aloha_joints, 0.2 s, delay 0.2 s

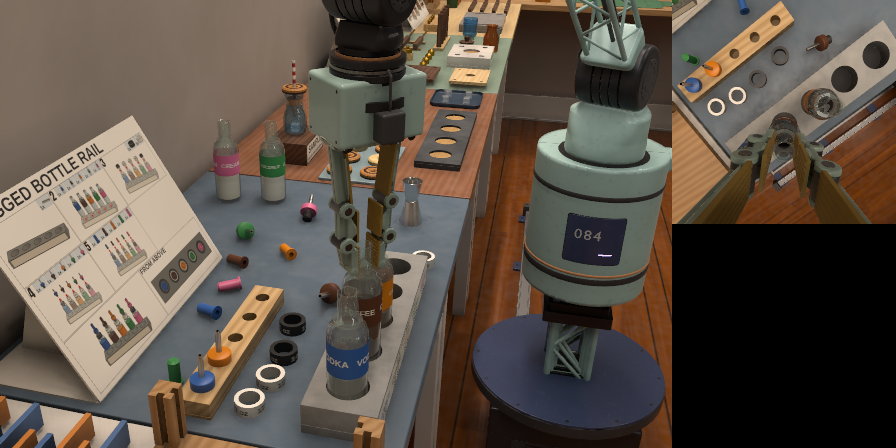R joints 23 42 73 -1 64 -68, 868 -364 202, 0 -1 -100, -70 71 -1, 26. Torso joints 21. Base. Camera 1703 -175 665, -87 -23 -44, -26 97 0
[0.407, 0.733, 1.281, -0.009, 1.124, -1.183, 0.15, 0.021, 0.000, 0.000, 0.000]

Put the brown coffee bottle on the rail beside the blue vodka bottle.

[0.407, 0.739, 1.292, -0.009, 1.108, -1.183, 0.08, 0.021, 0.000, 0.000, 0.000]
